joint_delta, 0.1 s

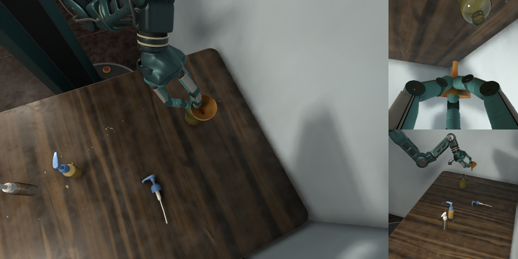R joints 13 30 103 -32 -111 -63, 602 -167 223, 68 -10 -73, 55 73 41, 0, tips 0 -8 152, 6 4 151, -8 5 152. Torso joints 661. Camera 662 -399 685, -6 34 -94, 93 36 7

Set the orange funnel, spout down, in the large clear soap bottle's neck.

R485471540490499424500t500504498i492496495m507496496
